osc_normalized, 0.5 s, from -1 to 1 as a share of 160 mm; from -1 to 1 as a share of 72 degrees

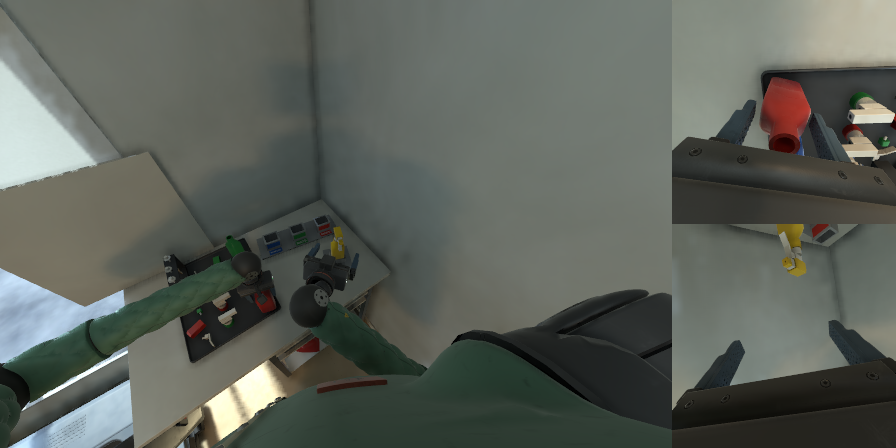R 491 -130 349, 77 -52 -36, 56 83 0, 110. L 544 137 107, 0 0 -100, -5 100 0, 70. Base. Camera 134 -19 901, 63 -19 -75, -29 -96 0

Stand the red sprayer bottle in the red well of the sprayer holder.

[0.000, 0.000, 0.000, 0.000, 0.000, 0.000, -1.00, 0.003, -0.001, -0.034, 0.000, 0.000, 0.000, 0.05, 0.000, 0.000, 0.000]
